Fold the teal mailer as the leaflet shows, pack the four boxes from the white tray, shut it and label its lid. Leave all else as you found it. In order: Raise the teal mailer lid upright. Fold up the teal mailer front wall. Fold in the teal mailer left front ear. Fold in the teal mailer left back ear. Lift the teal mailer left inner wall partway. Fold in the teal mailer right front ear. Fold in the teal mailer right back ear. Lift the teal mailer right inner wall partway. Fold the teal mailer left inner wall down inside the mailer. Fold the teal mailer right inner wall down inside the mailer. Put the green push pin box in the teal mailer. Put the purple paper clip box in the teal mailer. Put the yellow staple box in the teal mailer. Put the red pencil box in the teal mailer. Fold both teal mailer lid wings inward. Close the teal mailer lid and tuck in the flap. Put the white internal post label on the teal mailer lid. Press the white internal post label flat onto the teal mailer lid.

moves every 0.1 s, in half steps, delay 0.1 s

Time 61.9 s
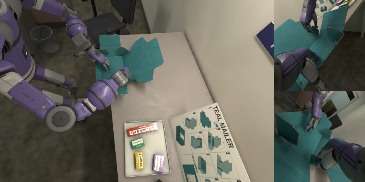C565 R497687358531595505484500599001t515536625i521552626m504553625r487553622e438631280 L450696387489599503403489523096t515512623i521394624m504396625r488393621e397653458

Rt504535484i499485492m501489495r501495498 Lm499494501
Rt504532485i499484492m501488494r501494497
hold
Rt503532484 Lm500494500
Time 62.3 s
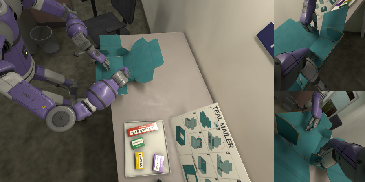C565 R497687358531595505484500599000t516540624i522552625m504552626r488552622e438631280 L450696387489599503403489523096t515512623i521394624m504394626r488393621e397653458

Ri499484492
R502500500 L496512503501502506500
R493502497502502487500 L499512506502514508500m500496499
R485504497505502473500 L503512514502528508500e507474525
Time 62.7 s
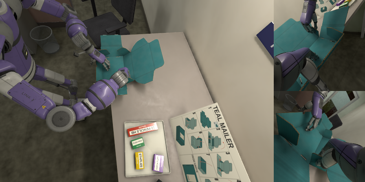C565 R497687358532595505484500599000t515540624i518552625m504552626r487552621e438631279 L450696387490599503404489524096t515512623i521394624m504392626r488393621e397653459

R477506496507500464500 L504512518502538508500
R477508496507500464500 L504510520501540506500m501498501
R477510496507500464500 L504510520501540506500m501499501
R477512496507500464500 L504510520502540508500m501500501
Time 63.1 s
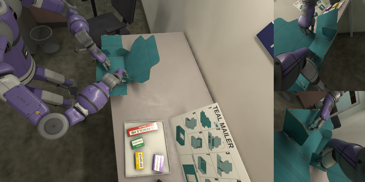C565 R493688357555583508485500599000t515541624i518553625m504552626r487552621e429633271 L452696391491599506413489549096t515512623i521394624m503391625r488393621e397646466

R477512496507500464500 L504510518502538508500
R477514496507500464500 L504510518501540506500m502502501
R479516498507500464500 L505512517503542505500
R481518498505500464500 L508510519503540505500t499501500m503503502
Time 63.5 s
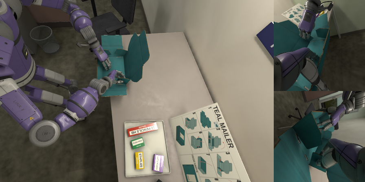C565 R489690357574566512484500599000t515541624i518553625m504552626r487552621e418640267 L453696394493599509430489570096t516512623i521394624m503390625r488393621e399641469

R485520497498498470500t504530485m501487493r501496498 L507510515501528506500m503503502
R493520497491494477500 L502512508501512506500m503504501
R500516498491494487500 L494512501501494506500t498500500m503504501
Ri502482491 L489510496501478506500
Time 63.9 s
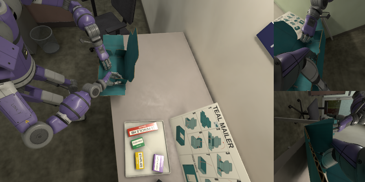C565 R487691357585551514481504598000t514541624i518554625m501552626r488552621e412645267 L455696396494599510441488580096t516512623i521394624m504392625r488393621e400639470

L489508496501480506500m501504501
R502516498 L493508497m500506501
hold
Lt501500500m500507502
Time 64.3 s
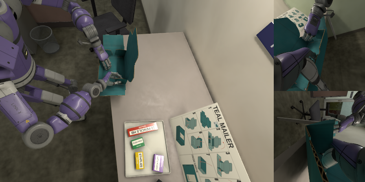C565 R487691357584552514480505598000t514541624i519554625m501552626r488551621e413644267 L454696395492599509433489573096t515512623i521394624m505391625r488393621e399641470

Lm500507502
R504510497501508504500 L500510498
R505504497503518514500t503529485m504487492r500498499 L503514495m500508502
R510500500502514512500 L504514497505504505500
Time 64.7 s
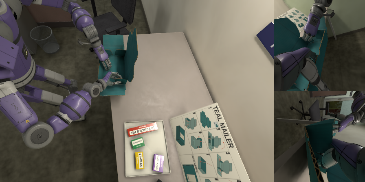C565 R487691356582557510485504599000t514541624i519554625m501552625r488551621e413645268 L454696394493599508433489573096t515512623i521394624m505395625r488393621e399641469

R513502502501504504500 L502514502505508505500
R513504502500496500500 L501514506505512505500
R513506504500494500500 L502514510503516505500t499499500m500502502
R513508502500494498500 L504514509504518507500m500501502
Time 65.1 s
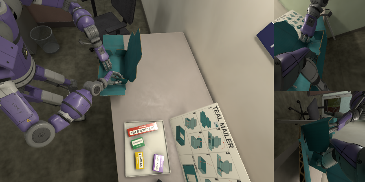C565 R488691357581558511484503599000t514541624i519554625m501552625r487552621e415644268 L455696394494599509439490578096t516512623i521394624m504397625r488393621e400640469

R508510498500498498500 L504514511505518507500
R505508497500500498500 L502516508505514507500m501500501
L497516507t499501500m501499501
Rt503529486m504486492
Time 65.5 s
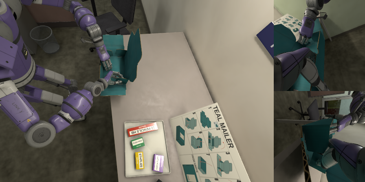C565 R488691357582556513483503598000t514542624i519554625m501552625r487552621e415644268 L456696395495599510446489583096t515512623i521394624m504396626r488393621e402639469

Lm501499501
Lm501499501
Lt499499500m501499501
R504510497500502500500 L500516502505504505500m501498501
R501514496497502496500 L503516504505508505500e515494495
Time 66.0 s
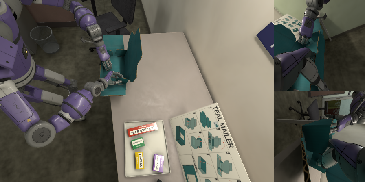C565 R488691357582556513483503598000t514541624i519554625m503552625r487552621e415644268 L456696395495599510446489583096t515512623i521394624m504395625r488393621e402639469

R499518496497502496500 L503516504505508507500
R499520496497504496500 Lm501496500
R499520496497504496500 Lt500500499m500495500
R499522494497504496500m502485491r500499500 L498516502t500499499
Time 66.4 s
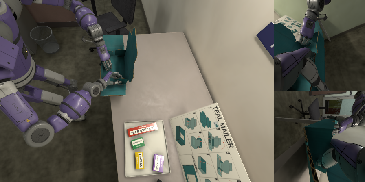C565 R487692357584553511484504599000t514541624i519554625m503552625r487551621e411648269 L457696395496599510449489585096t515512623i521394624m505397626r488393621e403637470

R503518493498502498500 Lm500494500
R503518495 L498514500t500498501
L495512497503490505500t500497501m499493500
R505516495 L491508494503478505500t500496501
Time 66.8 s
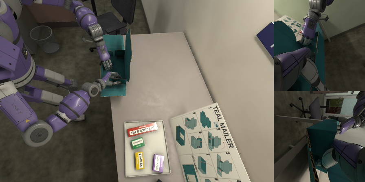C565 R486693357585551510485505599000t514541624i519554625m505552625r487552621e410649269 L457696395495599510449489585096t515510623i521394624m505396625r488393621e403638470

R505516495498502500500 L493506493505480505500t500498501
Lt500503500m499493500
L500508498t500504500
Lt500504499
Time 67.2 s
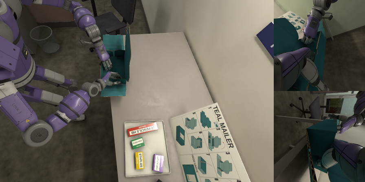C565 R486693357585551510485505599000t514541624i519554625m505552625r487552621e410649269 L456696394494599510440488579096t515510623i521394624m504392626r488393621e402639469

L500508500i500502501m500500499r500502500
L502492498t500496501i500507501m500509500r500508500
L503470495t500490501i500511501m500514500r500512500
L513436502498510502500t500485501i500510500r500512500
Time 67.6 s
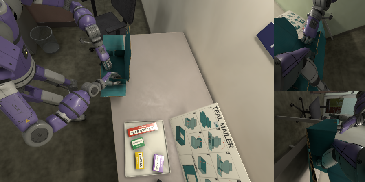C565 R486693357585551510485505599000t514541624i519554625m505552625r487552621e410649269 L456693394493599511440487579091t515507624i521402625m504400625r488401621e403638469

L519412515494520499500t500486500i500511500m500511500r500512500
R505516495 L524408528489526498500t500487500i500512500m500512500r500512500
L526412538487530496500t500487500i500513500m500512500r500512500
L527438552485530495500t499487500i500512500m500512500r500512500
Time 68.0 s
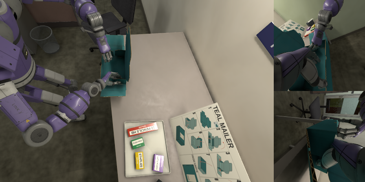C565 R486693357585551510485505599000t514541624i519554625m505552625r487551621e410649269 L460675399496600505455493589058t515489624i521417625m504415625r488417621e404629474

L530462567483532495500t500499500i500501500m500501500r500504500
L531484575481532496500t500490499i500505499m500503499r500503500
L532490579480532494500t500499500i500504500m500504500r500502500
L529492584482530493500t500497500
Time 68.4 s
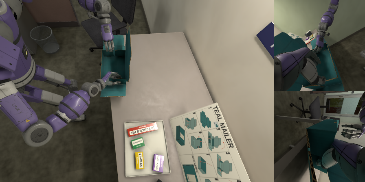C565 R486693357585551510486505599000t514541624i519554625m505552625r487551621e410649269 L466669414500600492476507597042t515480624i521425625m504421625r488424622e400626478

L527494586483530495500m500504500
L519500594487522496500t500492499i500504500
L510508600493514497500t500501500i499500500m500501500e495490507
L500514604t500502500i500499500m500501500e490486512
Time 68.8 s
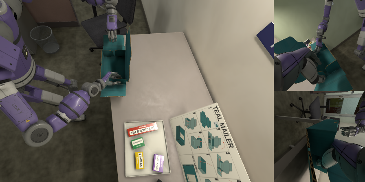C565 R486693357585551510486505599000t514541624i519554625m505552625r487551621e410649269 L470669433501598482492518598036t515477624i521428625m504425625r488425622e400625479

L497516605e490488510
L494518603e493492505
L494516601e500492502
L496518601e510492498
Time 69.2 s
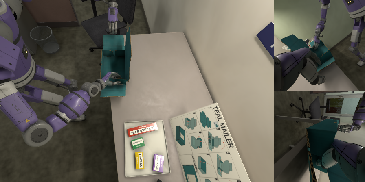C565 R486692357585551510486505599000t514541624i519554625m505552625r487551621e409649269 L469672455501598482493518598040t515480624i521426625m504426625r488425622e398623480

L496516601
L497510566
L500504529
hold
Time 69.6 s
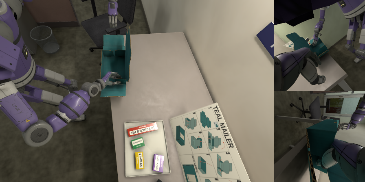C565 R486693357585551510486505599000t514541624i519554625m505552625r487551621e410649269 L468674469501598482493518598040t515481624i521426625m504426625r488425622e401622479

L502502500500500500500
hold
hold
L506540480
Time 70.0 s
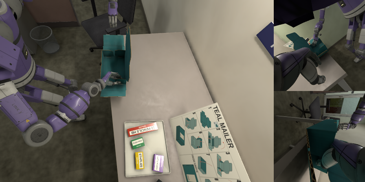C565 R486693357585551510486505599000t514541624i519554625m505552625r487551621e410649269 L468674469501598482493518598040t515481624i521426625m504426625r488425622e401622479

L511572461502502500500
L511556441
L509512433
L507478433
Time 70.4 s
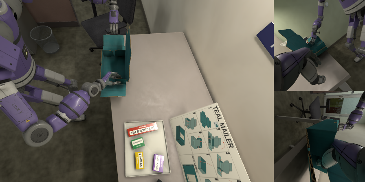C565 R486693357585551510486505599000t514541624i519554625m505552625r487551621e410649269 L469684460501599483494517598040t515481624i521426625m504426625r488425622e402627477

L506458438e488488513
L506452438e492484512
L505456434
L507464431
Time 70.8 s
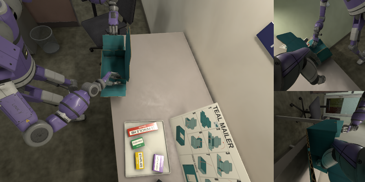C565 R486693357585551510486505599000t514541624i519554625m505552625r487551621e410649269 L470674445501599483493517598040t515481624i521426625m504426625r488425622e400625479

L506468429
L506478427498500500500
L507486425
L507500431m500499501
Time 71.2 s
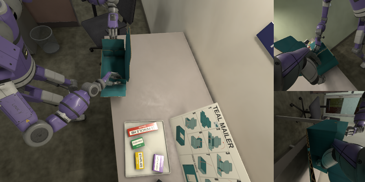C565 R486693357585551510486505599000t514541624i519554625m505552625r487551621e410649269 L471669430501599483493517598040t515481624i521426625m504426625r488425622e402626477

L507510435e516508487
L505520442
L505524446
L504528450
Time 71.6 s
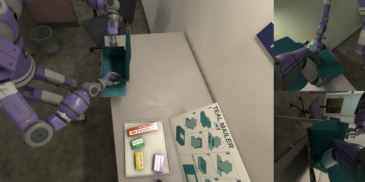C565 R486693357585551510486505599000t514541624i519554625m505552625r487551621e410649269 L472672417501598483493517598039t515481624i521426625m504428625r488425622e405628474

L505532462
L504536481
L504542497m500497500
L502550502i500497500
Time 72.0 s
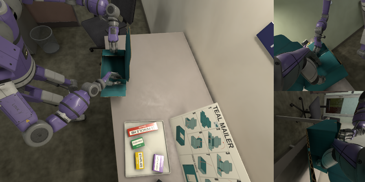C565 R486693357585551510486505599000t514541624i519554625m505552625r487551621e410649269 L473679412501598482494518598040t515481624i521426625m504425625r488425622e406632471

L502554502502500502500i500499500
L502548500513500502500
L501540496523500502500i500501500
L501534496531500502500
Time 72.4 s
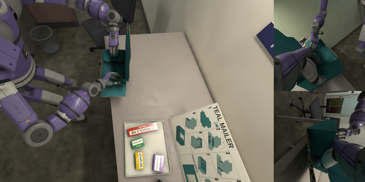C565 R486693357585552510486505599000t514541624i519554625m505552625r487551621e410649269 L473688412501599490494510599041t515481624i521426625m504424625r488425622e407634468

L502534498535500503500m500501500e522486489
L502532498535500503500m500501500e526486487
L501528496533500502500m500501500e525490485
L500520498523500502500m500501500
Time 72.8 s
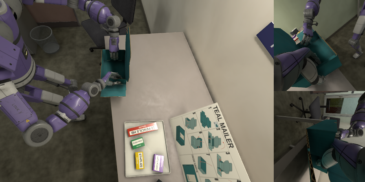C565 R486693357585552510486505599000t514541624i519554625m505552625r487551621e410649269 L472694412499599513493487599040t515480624i521426625m504425625r488425622e412632466

Lm500501500
hold
Rt504529486i501482492m501485491r499500500 L502502502i500500501
Lt500498500i500499500r500503500
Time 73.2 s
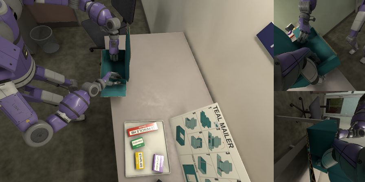C565 R486693357585552510486505599000t514541624i518554625m504552625r487551621e410649269 L472695412499598517494483598040t515480624i521426625m504426625r488425622e413632465

Ri502481491 L501506504504500499500t500496500i500499500r500505500
Ri503480490m502486492r500500501 L501512506508500500500r500505500
L502512508508500500500t500497500r500505500
Rt503529486i501483492m502487492r502495498 L501508506t500497500r500499500
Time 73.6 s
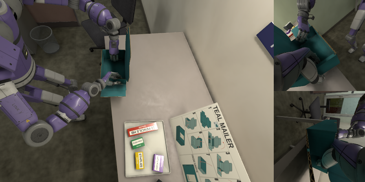C565 R486692357585552510486505599000t515541624i520553625m505552625r486552622e410649269 L472696413499598521494479598036t515477624i521425625m504426625r488429621e414632465

Ri500484493m500485491r502494497 L502508508t500497500
L502510510502498502500t500497500
Rt503530485i498486494m503487493r501497499 Lt500497500
Rt502532484i495493497m501487492 L502510510t500497500m500500501
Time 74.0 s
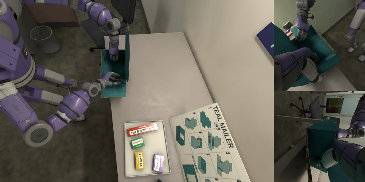C565 R486692357585551509486505599000t516539624i526552625m504550624r488550621e409649269 L472696413499598522493478597033t515473624i521424625m504425625r488428621e414632465

Lm500500501
Ri497488495m503488493 Lt500498500m500501500
Rt503530485i497485493m502486492 Lt500498500i500501500m500501500r499500500
Lt500498500i500501500
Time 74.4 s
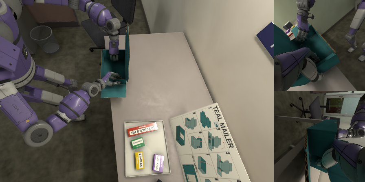C565 R486693357585552509486505599000t515541624i522554625m501551625r488551622e410649269 L472696413499598521494479597031t515470624i521424625m504425625r488428621e414632465

Ri498484493m504487493 Lt500498500
Ri499483492 Li499500500r500499501
Lt500502500
Ri501482491 Lt500496499i500504500m500502500r500501500
Ri503480490 L500508510r500501500
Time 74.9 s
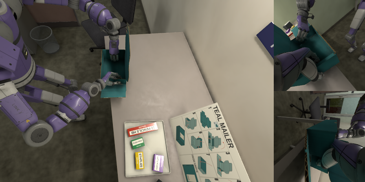C565 R486693357585552509486505599000t514541624i517554625m501551625r488551622e410649269 L472696413499598521494479597031t515470624i521424625m504424625r487427621e414632465

Ri501482491 L500508510500500502500
Ri499484493m504487492
Ri498486494 L502508510498500500500i500504499m500503499
L500506512494498499500
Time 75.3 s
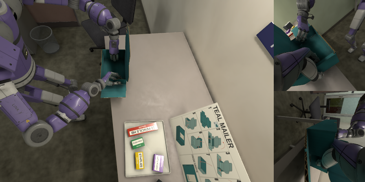C565 R486693357585552509486505599000t515541624i520554625m502551625r488550622e410649269 L472696414499598520494480598028t515468624i521424625m504425625r487427621e413632465

Ri500483492m504486492 L501506514490498500500
L501504514488498500500m500503500
Ri496488495 L501504514486500501500
Rt503533484i493496498r500498499 L502502512487500498500
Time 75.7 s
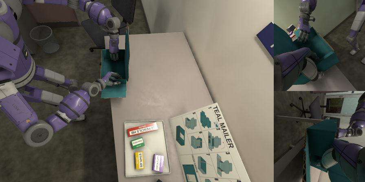C565 R487692357585551509486505599000t516538625i527550624m502549624r488549621e409649269 L472696415499599512493488599028t515467623i521424625m504424625r487426622e410633467

Ri494494497 L502502512487500498500
Ri497488494 L502502510490498500500r500501500
Rt504530485i498484493 L502502508t500498499
Lt500497499i500506500
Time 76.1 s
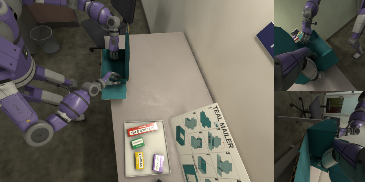C565 R486693357585552509486505599000t514541624i521554625m502551625r487551622e410649269 L472696415500600504494496600028t516466623i521424625m504424625r487425622e409634468

Lt500496498m500504499
Lt500495499i500507499m500505499
Ri500484492m503485491 L501502506502500500500t501495499i499508499r500502499
L502504500513500502500t501494498i499509498r500503499
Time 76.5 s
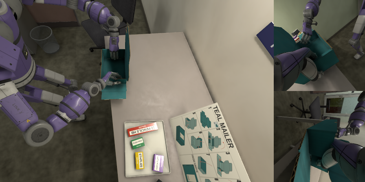C565 R486693357585552509486506599000t514541624i518553625m503552625r487551622e410649269 L472696415500600503493497600026t516464623i521424626m504424625r487425622e409634468

Ri501483492 L503506495523500502500t501493497i500510498m500507498
Ri503482492 L505504493527500501500t501491497r500502500
Rt504531485i500485494m500486492 L503506493525498501500i500508499m500504500
Ri497489495 L502506498517498503500i500506499m500503500
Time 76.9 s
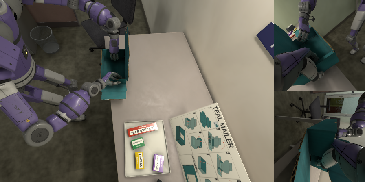C565 R486693357585552509486506599000t516540624i522553625m505551625r488551622e410649269 L472697414499598519493481598026t516467624i521427625m504427624r487427621e412632465

Ri498487494 Lt500490497i500504500m500501501
Ri496488495 Lr500501500
Li500503500
Ri498486494 Lt501486495i499505500
Ri499485493 L500506502502500500500t502478491i499510498m500504499r500502500
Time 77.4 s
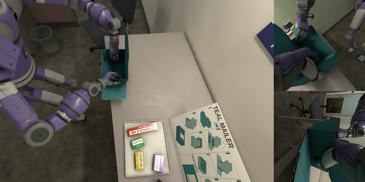C565 R486693357585552509486505599000t515541624i521553625m505552625r487551622e410649269 L472696414498598521493479597026t516468624i521427625m504427625r487428621e413632465

Lt502477490
Ri497487494 L501506504t502476490i500512498m500505499r500503500
Lt502476490m500505500
L502502502496500501500t503476490i500512498m500505500r500503500
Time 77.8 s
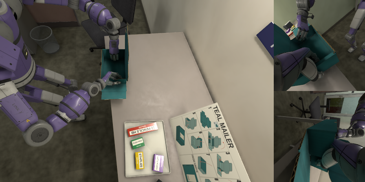C565 R486693357585552509486505599000t516540624i523553625m505551625r488551622e410649269 L472697415499598521493479598023t515466623i521428624m504428624r487429621e413632465

L503502504492500500500t503475489i499512498m500505500r501504499
L501500504487500498500t503475489i499512497m500505499
L500500502487500498500t503476489i499513497m500506499r500504499
L502498502485500499500i500513497m500506499
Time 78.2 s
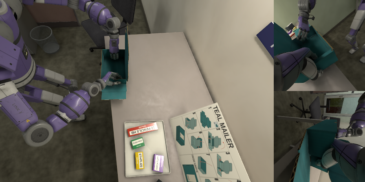C565 R486693357585552509486505599000t516540624i522553625m505551625r488550622e410649269 L472697416499599516493484599012t516459621i521433624m504432624r488432621e411633466

Rt504531484i498486493 L502498500485500499500r500504499
L502498500487500498500i500513496m500506498r500502500
L502498500490500500500t502482492i499514496m500507498
L502498500
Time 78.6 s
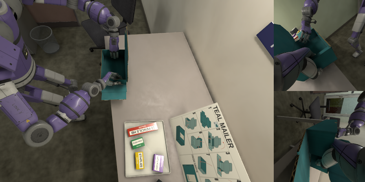C565 R487693357585552510486505599000t516541624i523554625m505551625r488550621e410648269 L472697416500600505493495600005t516454620i521435624m504434624r488434621e409634468

Lr500503500
Lt503481491i500515495m501508497
Lr500504499
Rt503523490i497488495m500489494r500498499 L502502500t502483492i500514495
R502514498t501508497i499496498m500496498r500499500 L502512498506500501500t502487495i499511497m500506498
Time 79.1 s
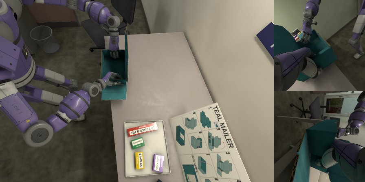C565 R487693357585552510485505599000t516541624i522554625m506551625r488550621e410648269 L472697416500600504493496600004t516454621i521435625m504435625r487435621e408634468

R502512498t500499500i501500500m499500500r500501500 L502522498515500501500t501490496i499509497m500505498r501503499e513494491
Rt500499500i501502500m499501500r500501500 L502522498518500500500t501491497i499508498r501502500
R501504496500500502500t500499500i501502500m500502500r500502500 L500524500516500501500t500492497i500506498m500503499r500501500
R497478495503502514500t500499500i500503500m500502500r500503500 L500528500517500503500t501491497
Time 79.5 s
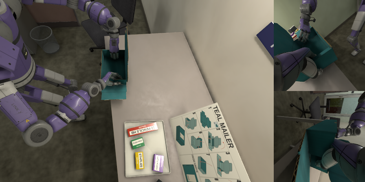C565 R486693356584553510485505599002t516538625i523556625m505553625r487552622e410648269 L473697415500599513493487599005t516457622i521437624m504436624r488436621e411633466

R495448493505506524500t500495500i500505500m500507500r500507500 L500528502517500503500t501491497m500502500
R493426493508506531500t500490500i499510500m500512500r500513500 L499528504i499504500
R490424492507506535500t499485500i499514500m500512500r500516500 Lt500490496
R490428480507504535500t499486500i498512500m499514500r500511500 L498528509504500501500t500490496
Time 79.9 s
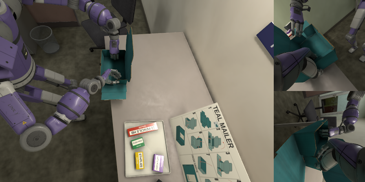C565 R483680354572569509489498599023t516528625i523567625m505565625r487565622e416637263 L473698415499598519493481598006t516459623i521439623m504438624r488436621e413632465

R493440465505502536500m499509500r500510500 Li500502500
R498458437504500538500i499503500
R502474418504498538500t500499500
R506482407503498536500
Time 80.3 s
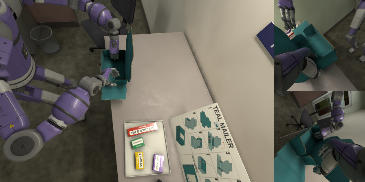C565 R481671345555583511491493599039t515520625i521574625m504574625r487574622e418626257 L473698415499598519493481598006t516459623i521439623m504438624r488436621e413632465

R507484405503498536500
R505492405503498536500
R506500407504496538500
R507510405504496538500
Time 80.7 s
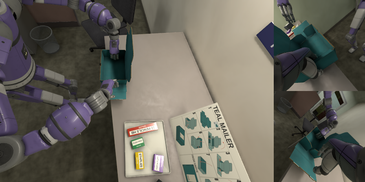C565 R480669322528595514491488599039t515520625i521574625m504574625r487575622e413615251 L473698415499598519493481598006t516459623i521439623m504438624r488436621e413632465

R508518407503498536500
R505524405503498536500
R506524409501498536500 Lt500490496m500499500
R505516442501498524500
